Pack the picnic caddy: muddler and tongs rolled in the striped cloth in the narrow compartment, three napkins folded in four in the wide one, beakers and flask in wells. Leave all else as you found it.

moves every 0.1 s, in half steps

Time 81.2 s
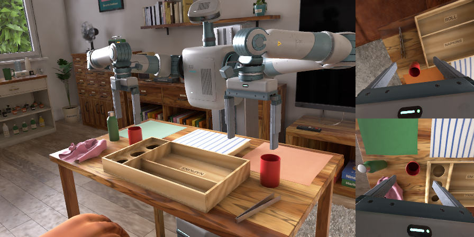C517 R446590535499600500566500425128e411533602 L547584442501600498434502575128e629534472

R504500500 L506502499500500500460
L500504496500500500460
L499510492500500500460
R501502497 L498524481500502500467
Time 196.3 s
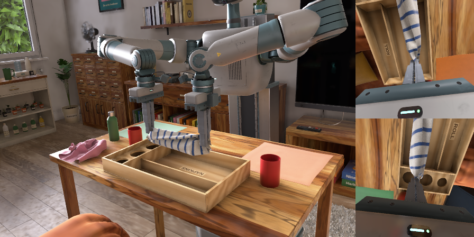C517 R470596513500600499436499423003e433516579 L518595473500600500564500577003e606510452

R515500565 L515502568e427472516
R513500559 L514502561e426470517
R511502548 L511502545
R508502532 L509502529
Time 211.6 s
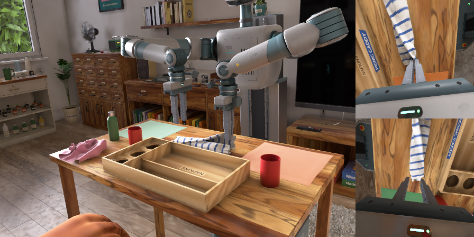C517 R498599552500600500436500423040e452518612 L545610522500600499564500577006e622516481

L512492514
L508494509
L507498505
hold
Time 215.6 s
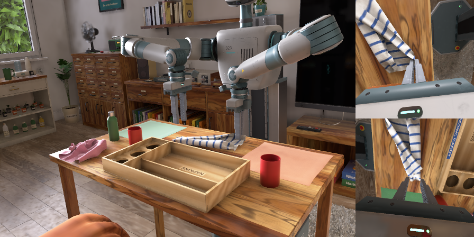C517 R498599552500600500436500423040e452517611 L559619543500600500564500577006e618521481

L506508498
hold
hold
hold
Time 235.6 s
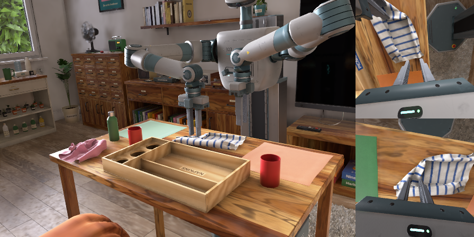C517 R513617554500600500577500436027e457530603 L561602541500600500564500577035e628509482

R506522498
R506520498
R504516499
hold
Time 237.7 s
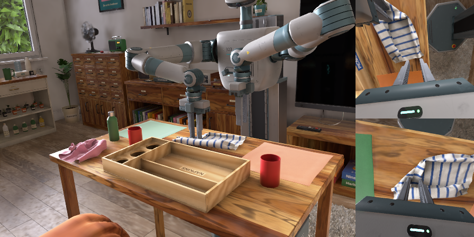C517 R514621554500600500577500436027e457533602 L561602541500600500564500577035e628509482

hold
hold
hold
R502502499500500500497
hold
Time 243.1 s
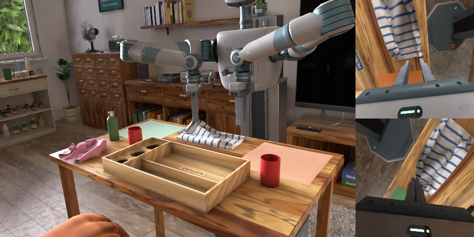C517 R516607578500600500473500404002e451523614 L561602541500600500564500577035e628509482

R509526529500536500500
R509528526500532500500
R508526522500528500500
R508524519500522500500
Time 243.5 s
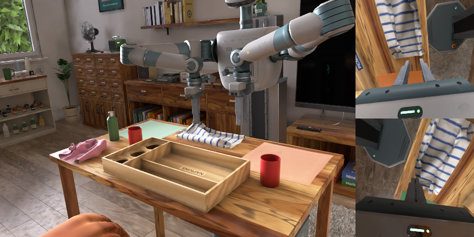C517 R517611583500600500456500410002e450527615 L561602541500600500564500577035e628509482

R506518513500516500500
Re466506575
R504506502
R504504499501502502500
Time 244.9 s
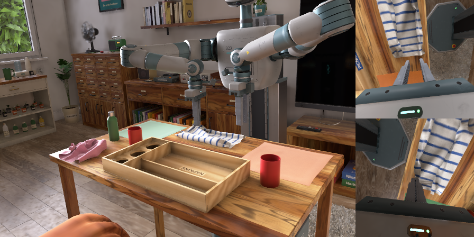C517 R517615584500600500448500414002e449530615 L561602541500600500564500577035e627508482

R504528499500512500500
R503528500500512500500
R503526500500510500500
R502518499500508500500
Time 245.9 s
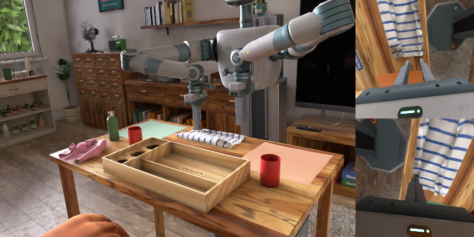C517 R517620584500600500442500419002e449535615 L561602541500600500564500577035e627508482

hold
R502502499
hold
hold
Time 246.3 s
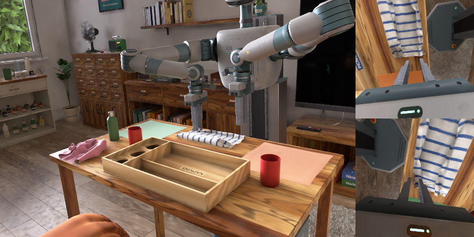C517 R517620584500600500442500419025e449535615 L561602541500600500564500577035e627508482

hold
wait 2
R503500497 L502504496500500500494
R503498497500502500500 L497508497
R503490497 L492516499500500500497
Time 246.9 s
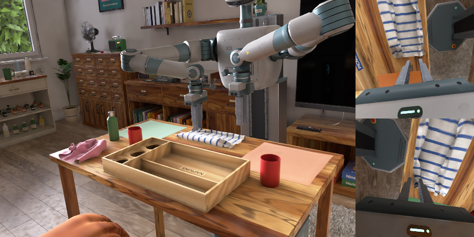C517 R518620584500600500441500419025e449535615 L561602541500600500564500577025e627509482

R502484499500504500500 L486524502
R500476497 L478532505
R500474494500504500500 L473536505
R496474485501506502500 L470536507
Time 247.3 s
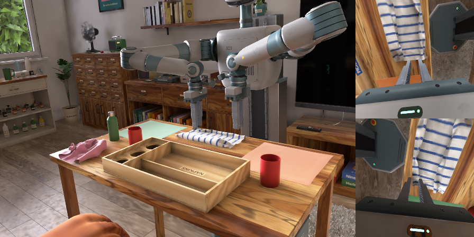C517 R517616584500600499440500420025e449532615 L557607542500600500564500577026e622511482

R491480476 L471534506
R486490465502506499500 L474532506
R481498459502506499500e470492570 L477530504
R481510459 L481532503
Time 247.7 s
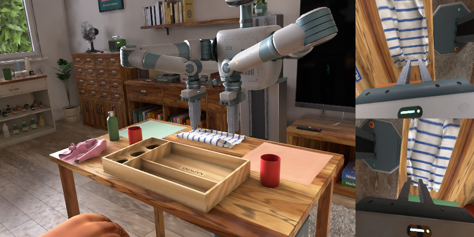C517 R515614579500600500437500422025e449530615 L552612544500600500564500577026e615515482

R483518464500504500500 L486534502
R491526476 L492536499
R496530485 L496536498
R499526493 L499528498
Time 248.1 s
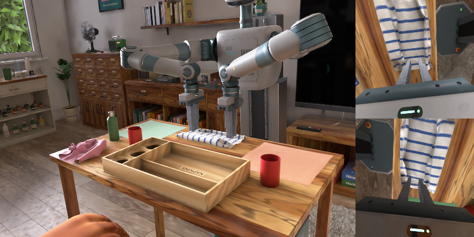C517 R513617575500600500436500423025e450531615 L551617544500600500564500577026e611519482

R502520496 L500520497
hold
hold
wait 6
L503506497
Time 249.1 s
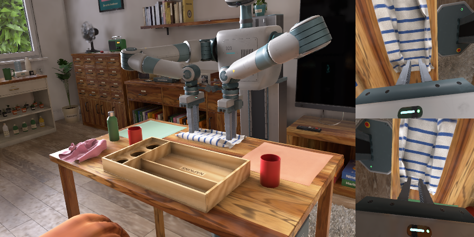C517 R513619575500600500436500423025e450533615 L550619544500600500564500577026e611520482

R504506499 L503510497e428486524
R504512499 L503516497498502501500e427490522
R504518502500502503500 L502520496
R504516502 L502518496
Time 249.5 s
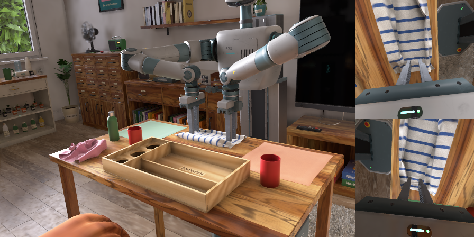C517 R513620575500600500436500423025e450534614 L551620544500600500564500577026e610521483

R504514502 L502516496
hold
hold
hold
R500504497 L502506496
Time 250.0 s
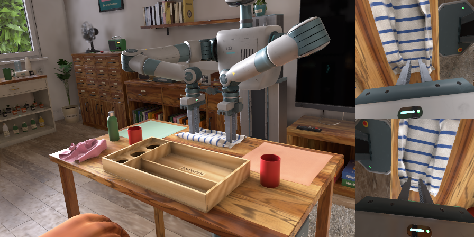C517 R513621575499600500436499424025e450535614 L551622544500600500564501577026e609521483

R499504496 L500506494
R496504493 L497506490
R493504488 L494506487
R490504485 L492506484500500500497
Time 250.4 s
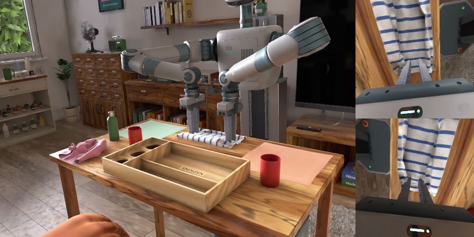C517 R512621575499600500436500424025e450535614 L550622543500600500564500577025e610522483

R490504485500500500500 L492506484500500500509
R494504487 L493506485
R497504490 L495506488
hold
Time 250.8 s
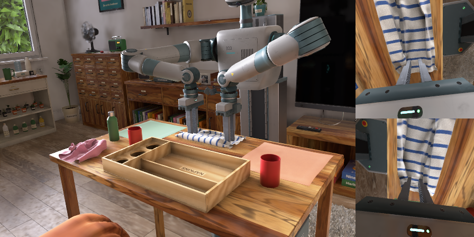C517 R511621573500600500436500423025e450535614 L548622542500600500564500577025e610521482

hold
hold
R500504497
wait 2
R500504497500500500497 L502506496498500501497
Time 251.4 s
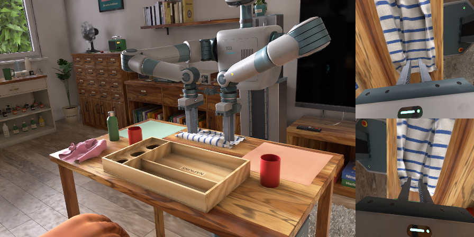C517 R511621573500600500436500423025e450535614 L548622542500600500564500577025e610521482

hold
R500504497500500500497 L502506496500500500497
hold
R502504499500500500497 L502506496500500500497
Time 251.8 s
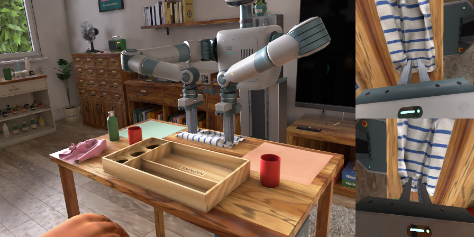C517 R511621573500600500436500423016e450535614 L548622541500600500564500577017e610521482

hold
R503504497500500500497 L503506497498502501497
hold
R502504496500500500497 L503506497500500500497
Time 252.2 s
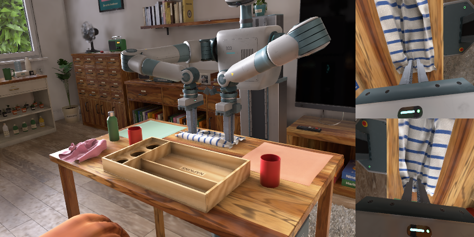C517 R511621573500600500436500423011e450535614 L548622542500600499565501576012e610521482

hold
R502504499500500500497 L502506496500500500497
R502504499
R502504499498500501497 L503506497500500500497
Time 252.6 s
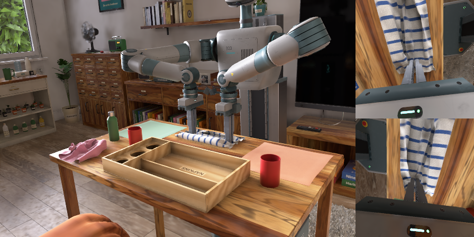C517 R511621573500600500436500423002e450535614 L548622541500600500564500576002e610521482

hold
hold
hold
hold
R502504499500500500507
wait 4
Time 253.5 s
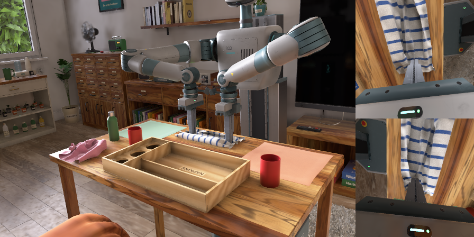C517 R511621573500600499436499423002e450535614 L548622541500600500564500577002e610521482

R502504499500500500522 L505506496500500500522
hold
hold
L503506497
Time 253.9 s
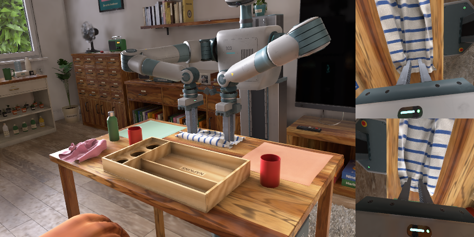C517 R511621573500600499436499423024e450535615 L548622541500600500564500577024e610521482

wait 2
R503502497 L503502497
R503496497 L503498497
R503488497 L504488499
R503476500 L506478500
R508470506 L511472507
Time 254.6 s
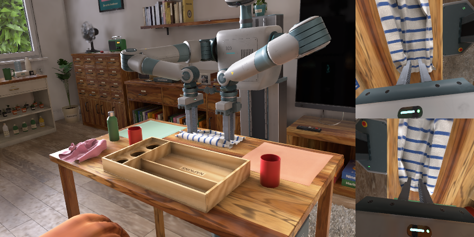C517 R511620573500600499436499423024e450534615 L548620542500600500564500577024e610520483

R513470510 L516472513
R520478515 L524478522
R524484519 L529486531
R526492522e474490559 L530492532
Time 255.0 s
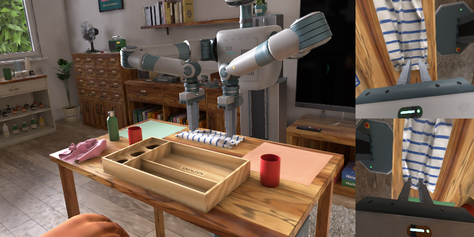C517 R513615575500600499436499423024e450531614 L551615545500600500564500577024e611518483

R525494521e474492559 L529496531
R518498516e472498563 L521498522
R512500508 L515502511
hold
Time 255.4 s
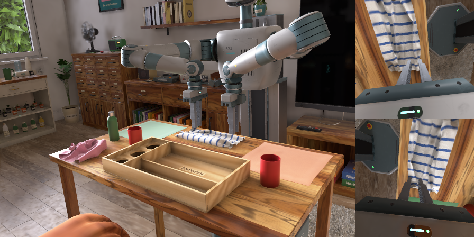C517 R516614578500600499436499423024e451530613 L555614550500600500564500577024e610517483

hold
hold
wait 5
R504502499501500502497 L503506497500500500497
R507504499 L505508496
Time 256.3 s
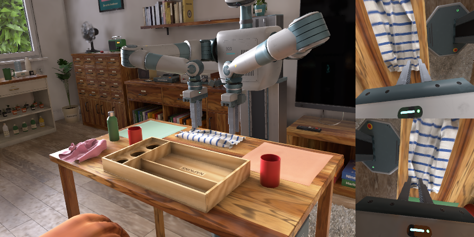C517 R517614578500600499436499423023e451530613 L555615550500600500564500577021e610518483

R514510501 L507512499
R521514503 L510516499e427492525
R527520504 L513520503
R529522504 L514522501
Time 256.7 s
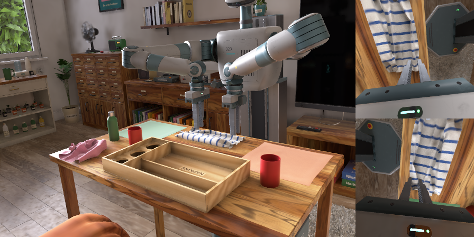C517 R519616579499600500436499423021e452531610 L556616551500600500564500577021e609518483

R529524504 L515524503500502500497
R525524502502500499497 L511526501500502500497
R517524501 L508526501
R510522499 L504524499
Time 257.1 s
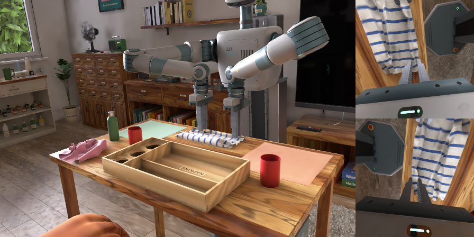C517 R523619579499600500436500423018e454535607 L558620551500600500565500576018e609521483

R506518500 L503518497
R504512499 L503514497
hold
R502504499
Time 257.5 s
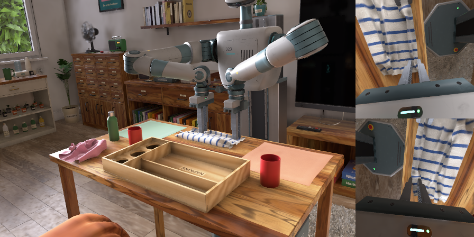C517 R524621580500600500436500423018e454537606 L558622552500600500565500576018e608523483

hold
hold
R502504499500500500497 L503508495501500502497
hold
L503508495500500503497
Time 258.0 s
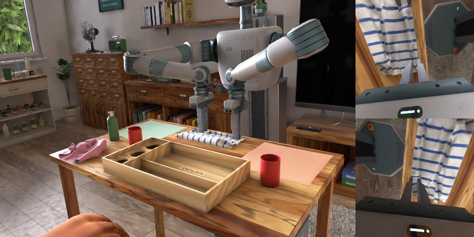C517 R524621580500600500436500423015e454537607 L558622552500600500565500576013e609523483

R502504499500500500497
L502508496498500501497
R502504499500502500497
L502508496500500500497
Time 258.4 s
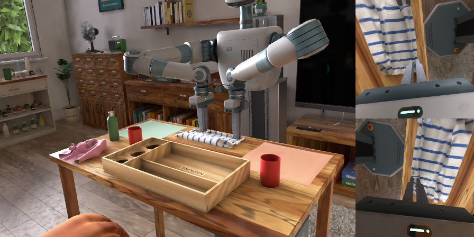C517 R523621580500600500436499424009e454537607 L558622552500600500565501576004e609523483

R502504499500500500497
L502508496500500500497
R502504499502500499497
hold
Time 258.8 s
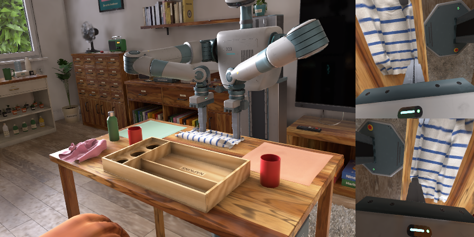C517 R523621580500600500436500423000e454537607 L558622552500600500565500576002e608523483

hold
hold
L503508495500500500507
hold
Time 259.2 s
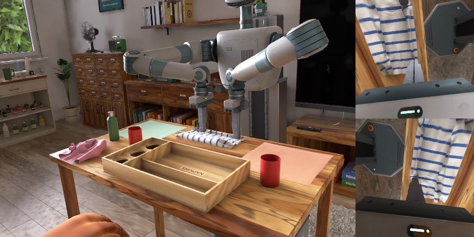C517 R523621580500600500435500424000e454537607 L558622552500600500565500576002e608523483

hold
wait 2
R502502499 L502506496500500500492
R502500499 L502504496
R502494499 L502496496
